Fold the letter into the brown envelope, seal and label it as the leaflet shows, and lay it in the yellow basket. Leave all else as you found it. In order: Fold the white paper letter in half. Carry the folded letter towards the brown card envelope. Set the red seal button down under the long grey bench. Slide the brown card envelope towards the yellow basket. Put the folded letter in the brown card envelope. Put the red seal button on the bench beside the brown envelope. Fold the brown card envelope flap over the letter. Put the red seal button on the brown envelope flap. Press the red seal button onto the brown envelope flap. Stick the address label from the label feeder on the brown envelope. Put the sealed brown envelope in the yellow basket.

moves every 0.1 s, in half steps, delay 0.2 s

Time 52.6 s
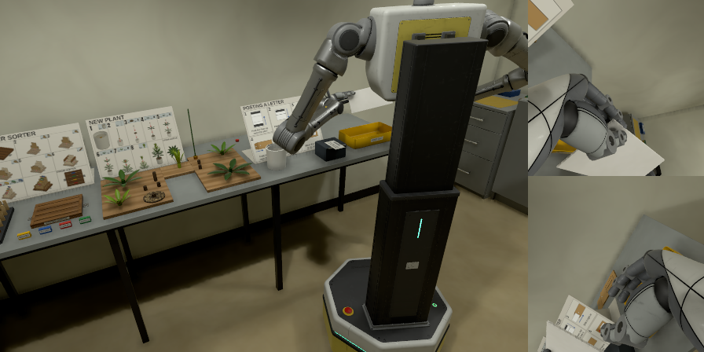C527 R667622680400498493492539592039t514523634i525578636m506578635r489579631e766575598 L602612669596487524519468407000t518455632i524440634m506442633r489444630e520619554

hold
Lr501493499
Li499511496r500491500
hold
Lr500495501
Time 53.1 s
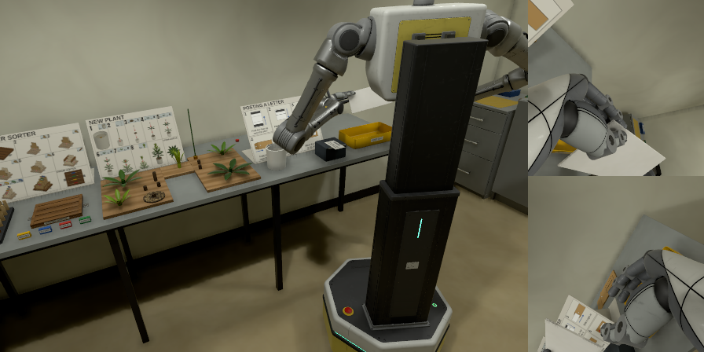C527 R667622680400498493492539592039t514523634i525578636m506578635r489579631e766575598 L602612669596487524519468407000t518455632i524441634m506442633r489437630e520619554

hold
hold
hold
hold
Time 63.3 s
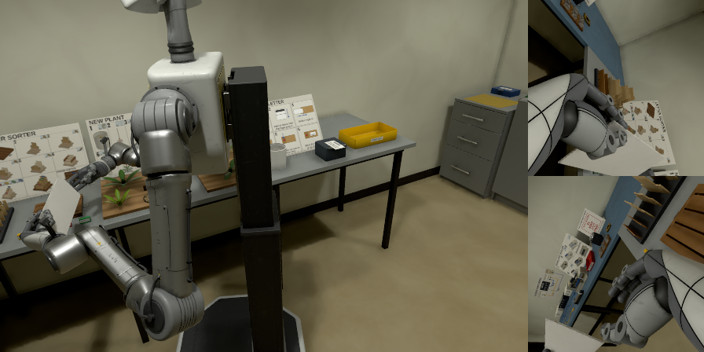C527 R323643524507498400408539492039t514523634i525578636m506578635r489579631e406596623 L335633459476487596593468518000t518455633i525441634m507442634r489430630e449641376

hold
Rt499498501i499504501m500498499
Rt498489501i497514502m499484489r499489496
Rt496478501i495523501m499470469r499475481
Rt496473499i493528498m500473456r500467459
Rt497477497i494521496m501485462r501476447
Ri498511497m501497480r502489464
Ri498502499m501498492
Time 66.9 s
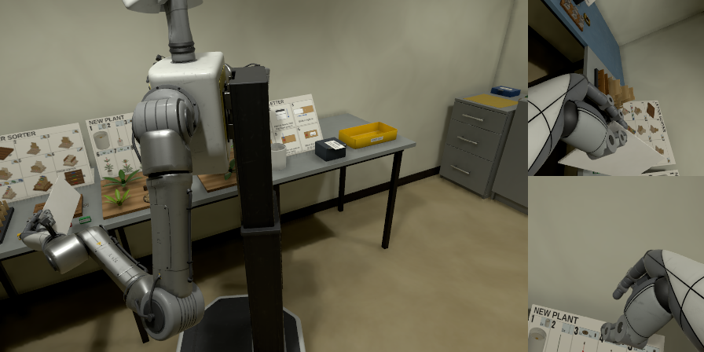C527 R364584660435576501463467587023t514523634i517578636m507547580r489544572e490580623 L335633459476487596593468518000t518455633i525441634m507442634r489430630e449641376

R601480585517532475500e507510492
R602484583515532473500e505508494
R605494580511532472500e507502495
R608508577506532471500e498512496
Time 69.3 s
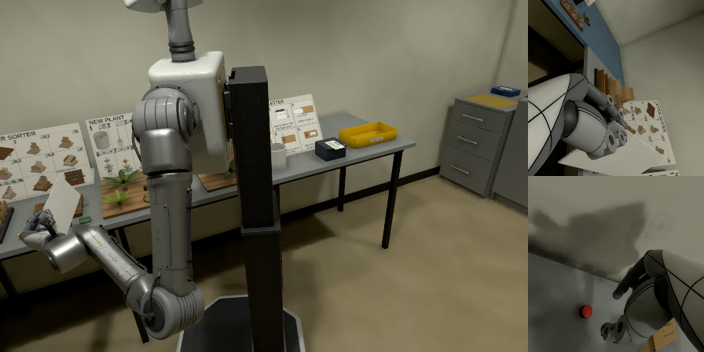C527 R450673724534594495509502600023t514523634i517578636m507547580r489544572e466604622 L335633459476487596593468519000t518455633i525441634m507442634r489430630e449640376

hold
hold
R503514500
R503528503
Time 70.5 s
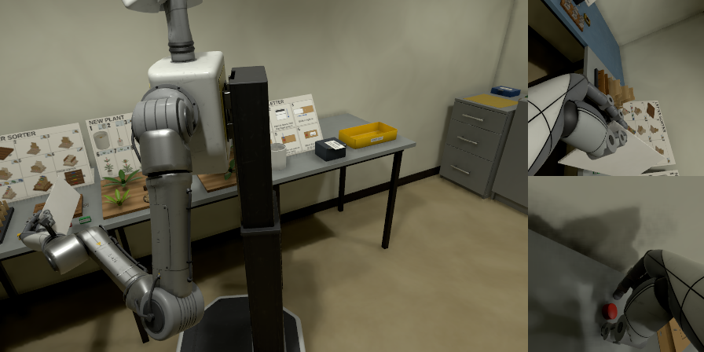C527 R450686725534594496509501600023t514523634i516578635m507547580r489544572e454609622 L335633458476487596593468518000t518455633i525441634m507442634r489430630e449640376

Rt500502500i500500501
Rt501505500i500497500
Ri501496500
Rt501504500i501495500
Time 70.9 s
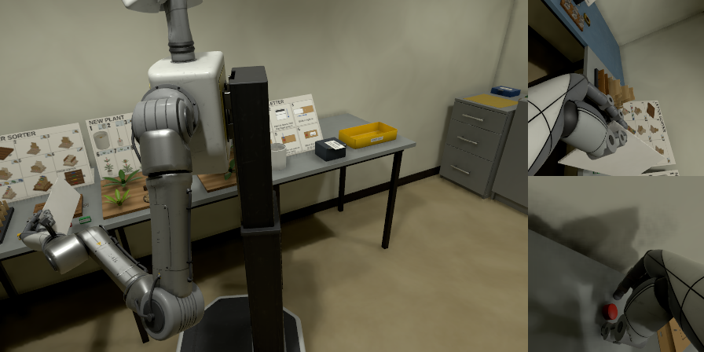C527 R450686725534594497509500600022t514524634i516577635m507547580r489544572e454609622 L335633459476487596593468518000t518455633i525441634m507442634r489430630e449640376

Rt501504500
hold
Rt500503500i500494500
Rt500503500
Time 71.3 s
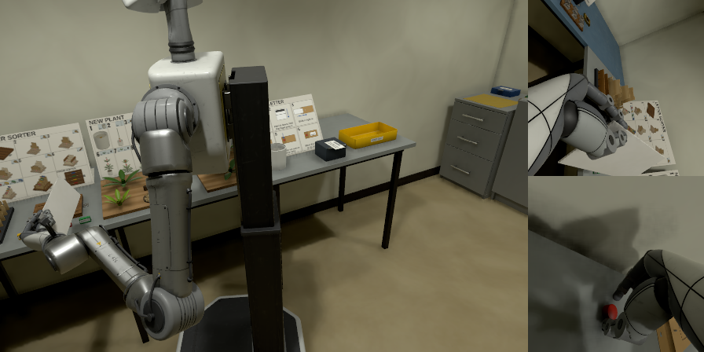C527 R449686725534594497508500600016t515530634i516576636m507547580r489544572e454609622 L335633459476487596593468518000t518455633i525441634m507442634r489430630e449640376

Ri501493500
Rt500503500i501492499
Rt500503500i501491499
Rt500503500i501491499
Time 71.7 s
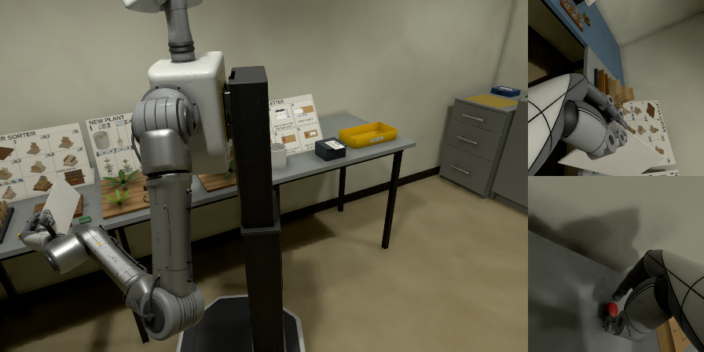C527 R449686725534594497508500600012t516533634i515576636m507547580r489544572e454609622 L335633459476487596593468518000t518455633i525441634m507442634r489430630e449640376

Rt500503500i501491499
Rt500503500i501491499
Rt500503500i501491499
Rt500501499i501493498
Rt500507498i502487497m500500498r500500498
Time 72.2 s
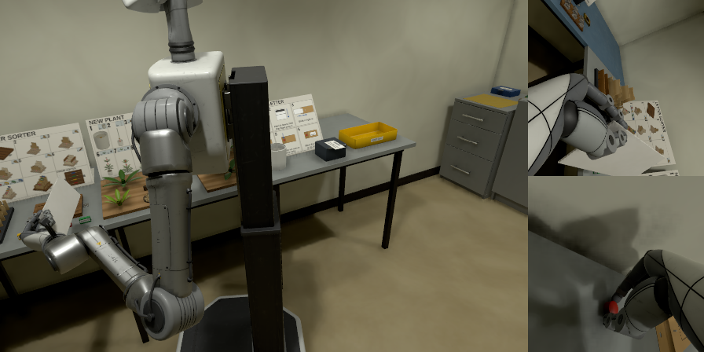C527 R449686725534594497508500600007t516536634i516572637m507547580r489544572e454609622 L335633459476487596593468518000t518455633i525441634m507442634r489430630e449640376

Rt501512496i503482495m500500496r500500497
Rt501514496i503483495r500500497
Rt501513496i503482495m500500497r500500497
Rt501513496m500500497r500500497
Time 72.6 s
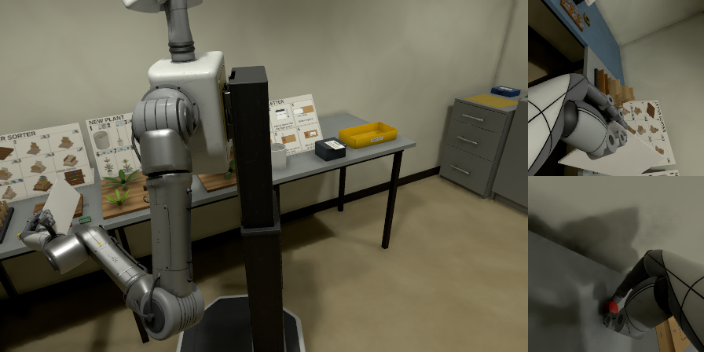C527 R450686725535594497508500600005t516537634i516570636m507547578r489544569e454609622 L335633459476487596593468518000t518455633i525441634m507442634r489430630e449640376

Rt501513496i503483495m500500497r500500497
Rt501513496m500500497r500501497
Rt501513496m500500497r500501497
R502498494t501513496m500500497r500501497
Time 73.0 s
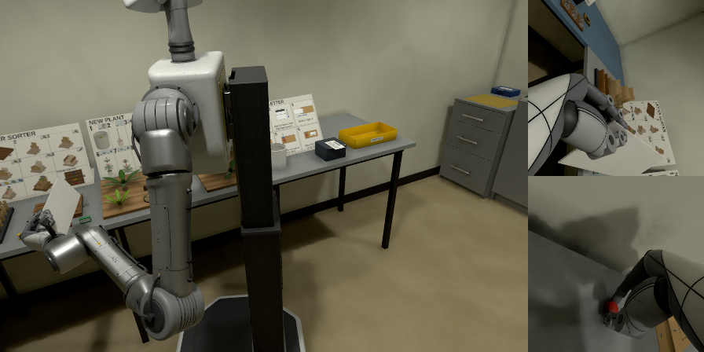C527 R450686725535594497508500600005t516537634i516570636m507547574r489544566e454609622 L335633459476487596593468518000t518455633i525441634m507442634r489430630e449640376

R502486494t501513496m500500497r500501497
R503460497t501513496m500500497
R503434497t501509497i501488497m500501497r500501498
R503424497t501508497i501490497r500501499
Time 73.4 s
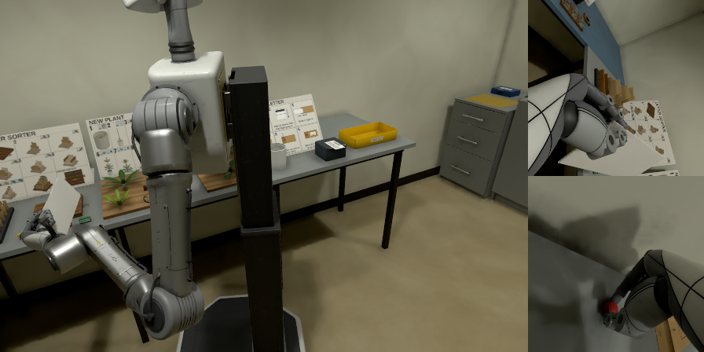C527 R450684725534594496509501600005t516537634i517569636m507547571r489545562e456609621 L334633459476487596593468519000t518455633i525441634m507442634r489430630e449640376

R503430497t501510497i501489497r500501499
R501456498t501512496i502488496
R501484498t501514496i502487496
Rt502512497i502488497
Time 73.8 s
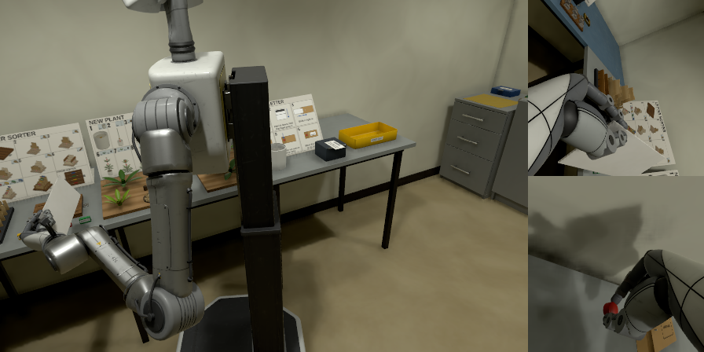C527 R450670725534594497508500600006t516536634i516569636m507548568r489546560e466604622 L335633459476487596593468518000t518455633i525441634m507442634r489430630e449640376

Rt501508498i501493498
Rt501507498m500500501r500500501
hold
Rm500500502r500499502
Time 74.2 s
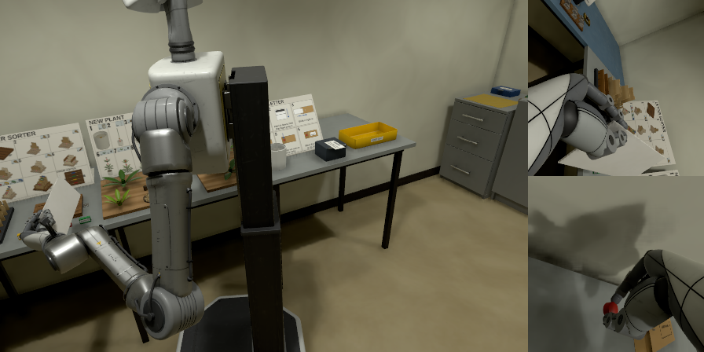C527 R450670725534594496509501600006t516536634i516569636m507548568r489547560e467603622 L335633459476487596593468518000t518455633i525441634m507442634r489430630e449640376

R500496497
hold
hold
hold
R499468492e521484503
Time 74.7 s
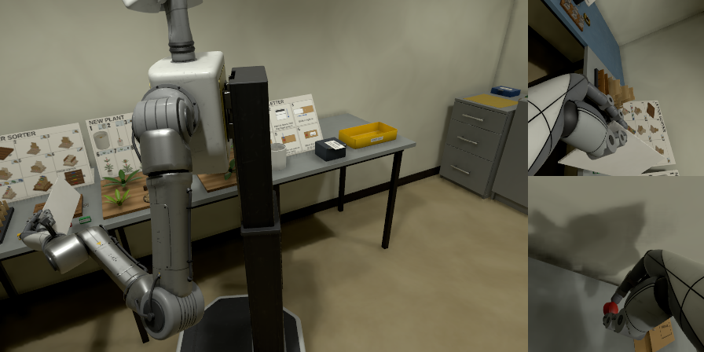C527 R449669725534594496509501600007t516536634i516569636m507548570r489546562e467603622 L335633459476487596593468518000t518455633i525441634m507442634r489430630e449640376

R493434486
R489400480502500501500t502508498
R485378474502500501500t502510497i501491498r500500499
R484368470504498501500t502511497i501489498m500500499r500501499
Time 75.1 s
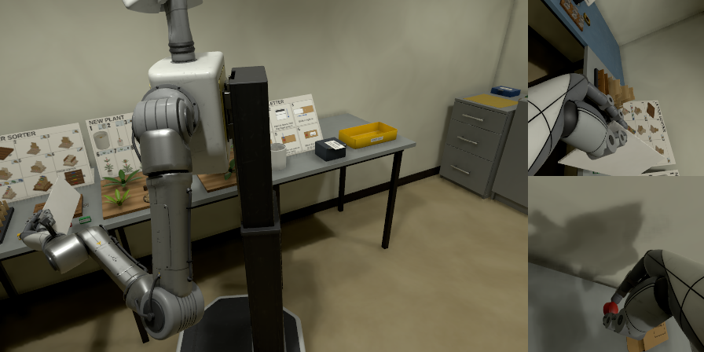C527 R448661723534594497509500600007t516536634i516569636m507548570r489546562e472600623 L335633459476487596593468518000t518455633i525441634m507442634r489430630e449640376

R481368467507496501500t502512496i502488497m500500498r500501498e546450502
R476370463511494499500t502513496i502486496
R472372459515494497500t502514495i502484495
R465376451520492499500
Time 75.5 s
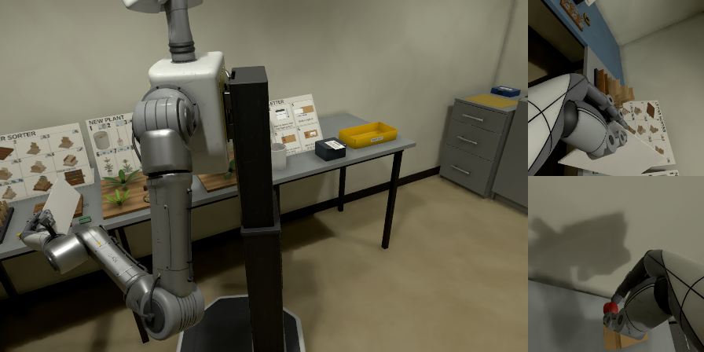C527 R444633717533594503506495600006t516537634i516570636m507548569r489546561e483591622 L335633459476487596593468518000t518455633i525441634m507442634r489430630e449640376

R459380446524492500500
R459390446527492499500t502514496e520474499
R460402449525492498500
R464420456523492498500
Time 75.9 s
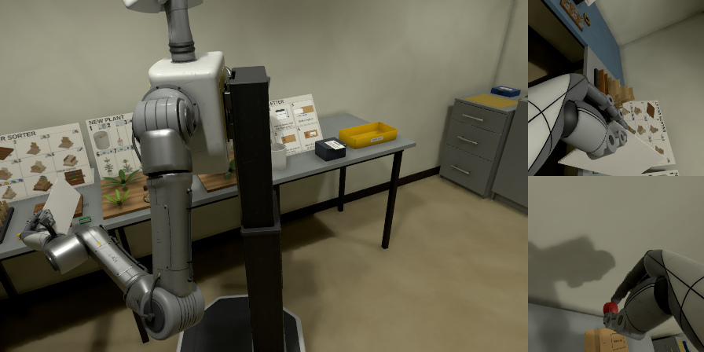C527 R436608708533592521500478598006t516537634i516569636m507548568r489547560e490585621 L335633459476487596593468518000t518455633i525441634m507442634r489430630e449640376

R472440465517494499500
R486466480508498499500
hold
Rt502513496i502488496
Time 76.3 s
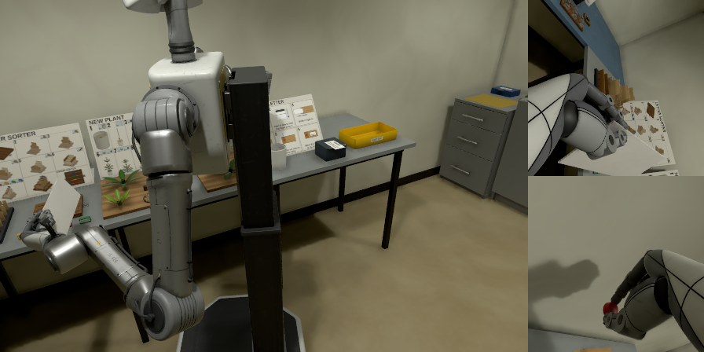C527 R429593700532587536495463593006t516537634i516569636m507548568r489547560e492582621 L335633459476487596593468518000t518455633i525441634m507442634r489430630e449641376

Rt502508498i501492498
Rt502507498i501494498m500500501r500500501
Rt502507498 B496499500
Rt502507498m500500502r500499502 B489497500
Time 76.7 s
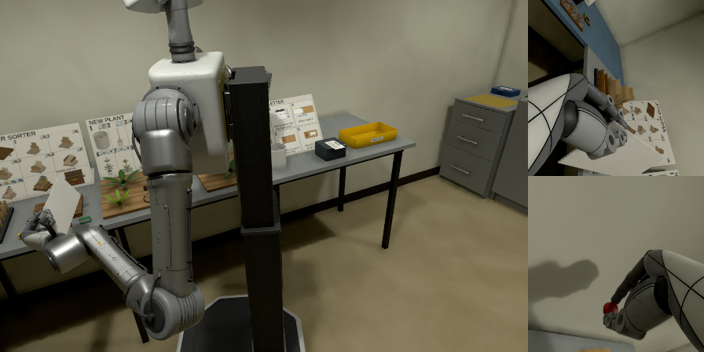C527 R429592700533587536495464593006t516536634i516569636m507548568r489547560e491581621 L335633459476487596593468518000t518455633i525441634m507442634r489430630e449641376

Rt502507498 B481494500
R510498501 B474492500
B466490500
B459488500
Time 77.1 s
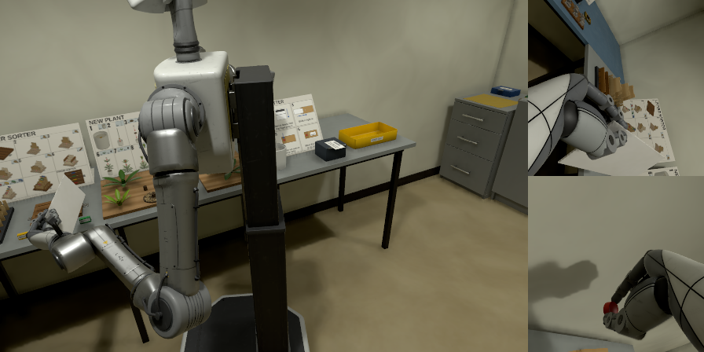C527 R434592702533587536495463593006t516537634i516570636m507548570r489546562e496581623 L340633461476487596593467518000t518455633i525441634m507442634r489430630e453640378

B453486500
B448484500
B443483500
B439481500
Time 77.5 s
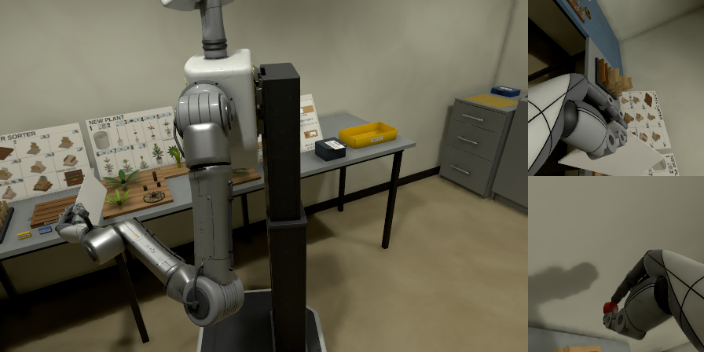C527 R452592708533587536495464593006t516537634i516570636m507548570r489546562e512581629 L358633467476487596593468518000t518455633i525441634m507442634r489430630e470641384

B436480500
B433480500
B431480500
B430479500
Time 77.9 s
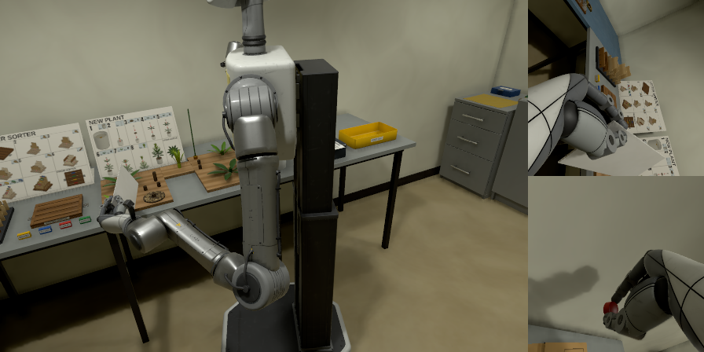C527 R478592718533587536495464593006t516537634i516570636m507548570r489546562e537581638 L384633477476487596593468518000t518455633i525441634m507442634r489430630e495641393

B431479500
B432480500
B434480500
B438481500
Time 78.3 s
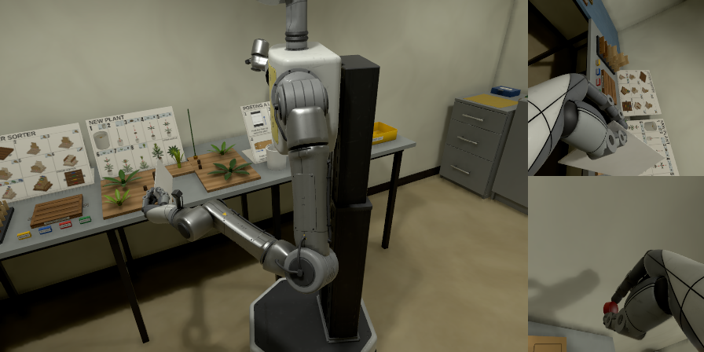C527 R508592729532587536495464593006t516537634i516570636m507548570r489546562e566581649 L413633487476487596593468519000t518455633i525441634m507442634r489430630e524640403

B442483500
B447484500
B452485500
B459487500
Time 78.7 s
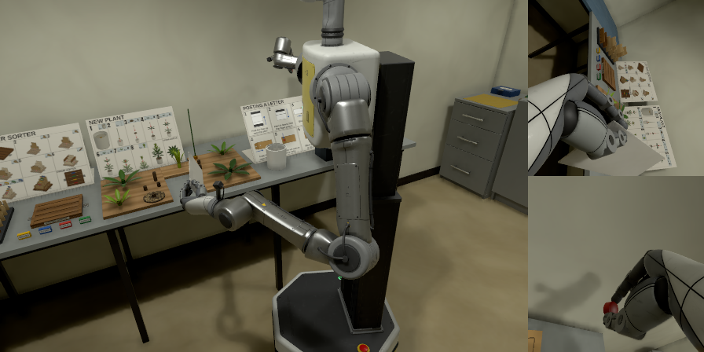C527 R531592737532588536495464593006t516537634i516570636m507548570r489546562e593581658 L436633496476487596593468519000t518455633i525441634m507442634r489430630e550641413

B465490500
B472492500
B479494500
B488496500
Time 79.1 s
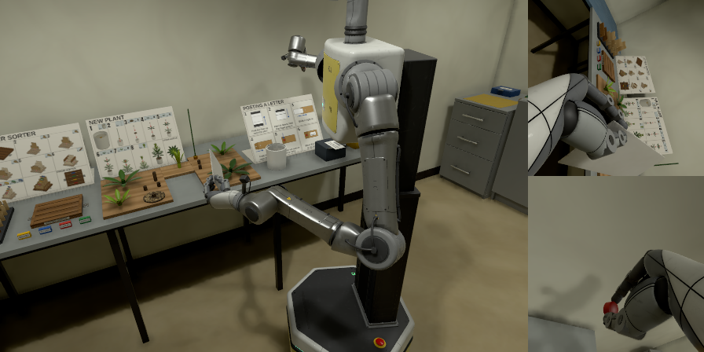C527 R550592744532588536495464593006t516537634i516570636m507548570r489546562e610581665 L456633503476487596593468519000t518455633i525441634m507442634r489430630e568641419

B495498500
B496497499
B491494497
B485490496
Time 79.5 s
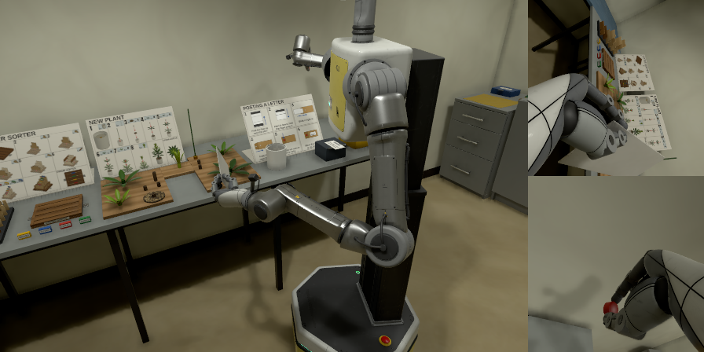C527 R555592746532588536495464593006t516537634i516570636m507548570r489546562e616581667 L460633504476487596593468519000t518455633i525441634m507442634r489430630e574640422

B479486495
B473481493
B467477491
B462474490
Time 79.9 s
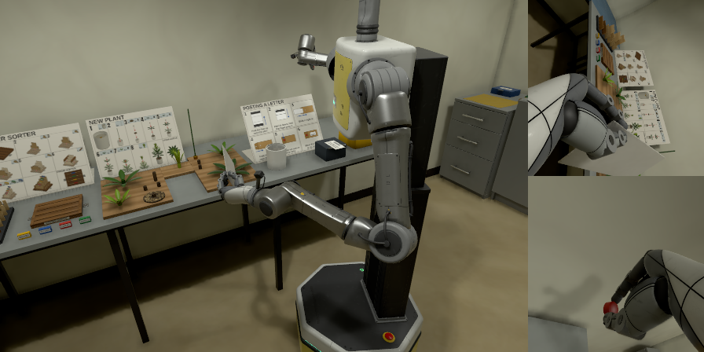C527 R564592751533587536496463593006t516537634i516570636m507548570r489546562e624581671 L466633511478487597593468517000t518455633i525441634m507442634r489430630e579641426

B457471489
B452468488
B449466486
B446464485
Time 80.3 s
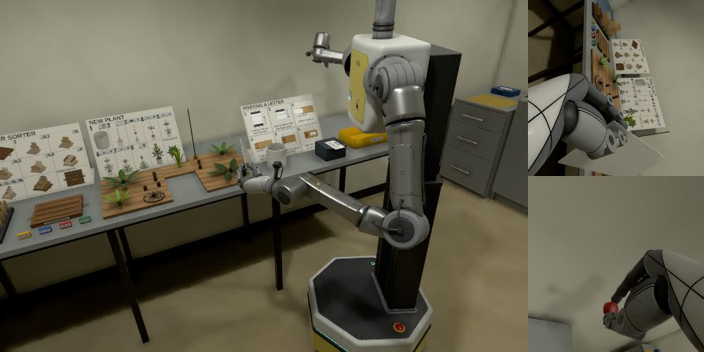C527 R584592762534587535499464593006t516537634i516570636m507548570r489546562e643581681 L480633525480487597593467515000t518455633i525441634m507442634r489430630e591641438

B443462485
B442460485
B440459484
B439459484
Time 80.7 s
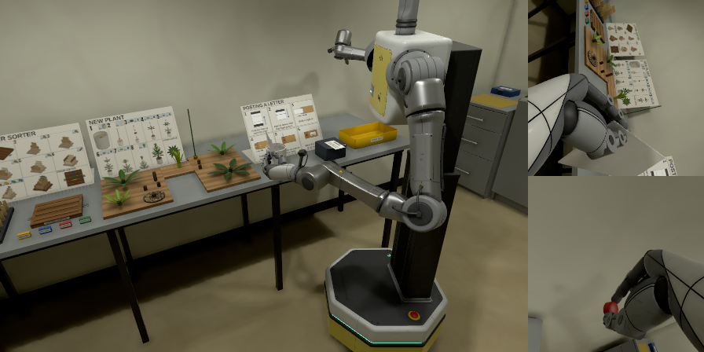C527 R621592781536587533503464593006t516537634i516570636m507548570r489546562e672581695 L505633549485487598594468510000t518455633i525441634m507442634r489430630e609641454

B439460484
B440460484
B442460485
B444461486
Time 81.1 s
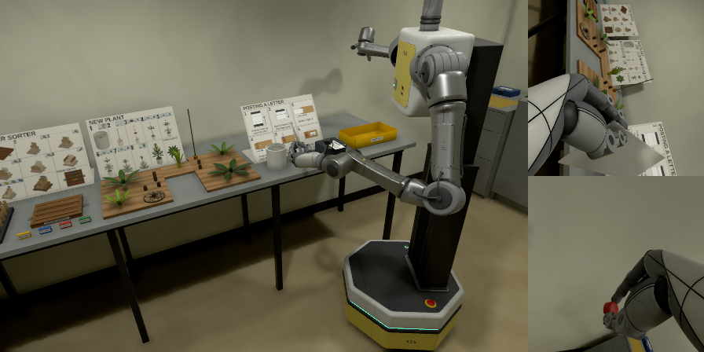C527 R658592798537587531508464593006t516537634i516570636m507548570r489546562e705581710 L531633571490487599594468506000t518455633i525441634m507442634r489430630e631640472

B446464486
R499498497 B449466486
B453469487
B458472489
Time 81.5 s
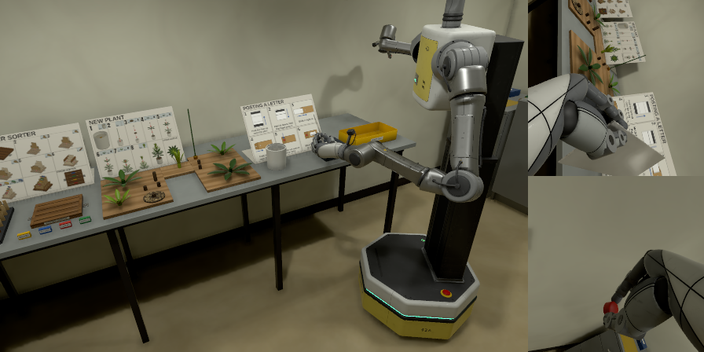C527 R692593812538588529512464592006t516537634i516570636m507548570r489546562e736581722 L556633591494487599595468502000t518455633i525441634m507442634r489430630e652640487

B462474490
B468477492
B474482493
B479486495
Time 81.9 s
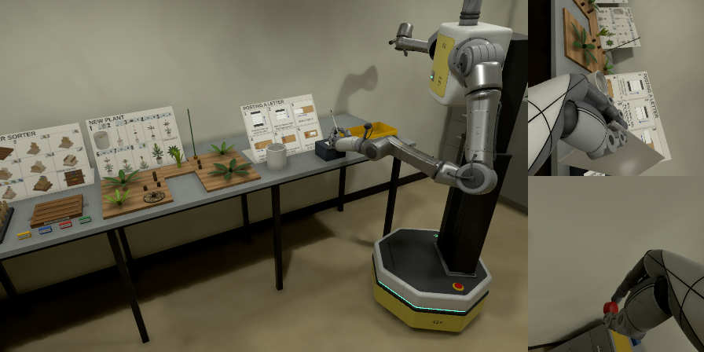C527 R719592820539588528515464592006t516537634i516570636m507548570r489546562e760581730 L576633604497487599595468499000t518455633i525441634m507442634r489430630e668640499

B485490496
B492494498
hold
hold
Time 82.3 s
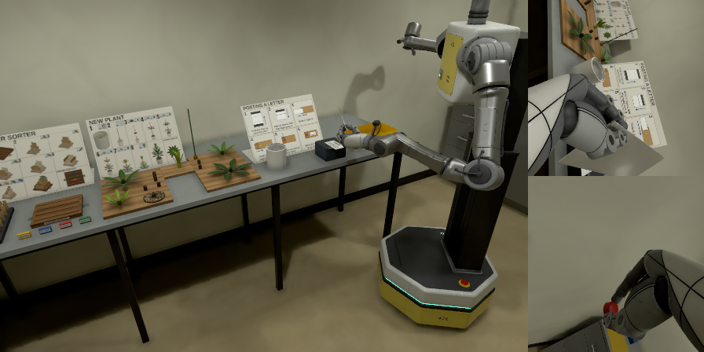C527 R731592824540588528516464592006t516537634i516570636m507548570r489546562e773581734 L585633611498487599595468497000t518455633i525441634m507442634r489430630e676640504

hold
hold
hold
hold
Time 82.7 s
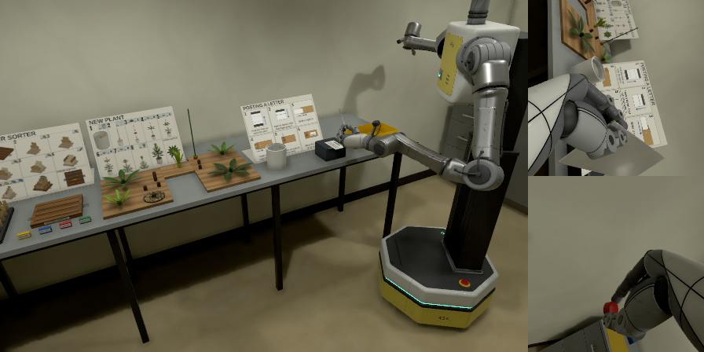C527 R730592825540587528516463592006t516537634i516570636m507548570r489546562e774581734 L584633611498487599595467497000t518455633i525441634m507442634r489430630e677640505

R501506498e500508500 L501506498e500508500
R499520497e500524500 L499522497e500524500
R500536496e500538500 L499538497e500538500
R502542496e500544500 L501544498e502544501
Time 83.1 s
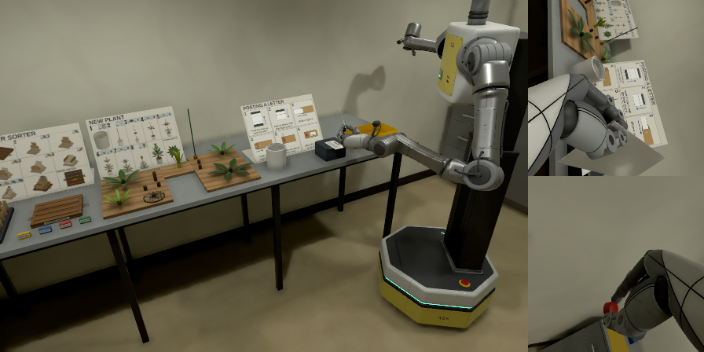C527 R730594825540587528516464592006t516537634i516570636m507548570r489546562e773582734 L584634611499487599595468497000t518455633i525441634m507442634r489430630e677641505

R503540499e500542500 L501540498e502544501
R503528499e499532502 L502530496e500536500
hold
R500498496
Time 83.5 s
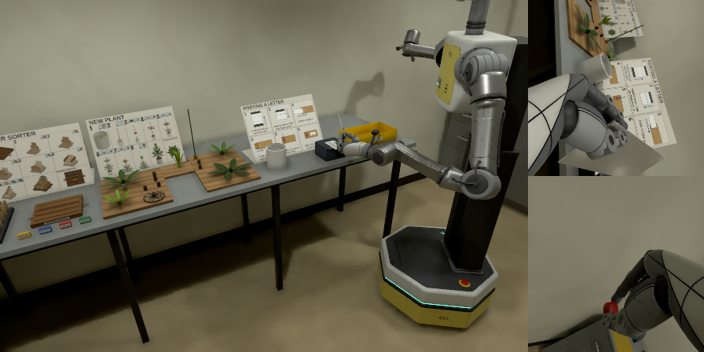C527 R730603825540587528516464592006t516537634i516570636m507548570r489546562e773590734 L584643611498487599595468497000t518455633i525441634m507442634r489430630e677650505

hold
hold
hold
R475516496498492499500
R449536493494482499500
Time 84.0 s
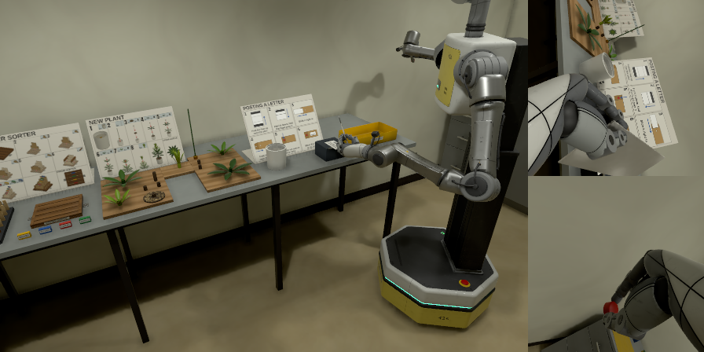C527 R730603825540587528516463592006t516537634i516570636m507548570r489546562e773592734 L584644611498487599595468497000t518455633i525441634m507442634r489430630e677652505

R428554491493468501500
R414566491492454502500t502508497i501491498e499518493
R410574491493448505500t502510497i501489498m500500499r500501499e501520489
R410576491494448508500t503511497i502488498e498524490
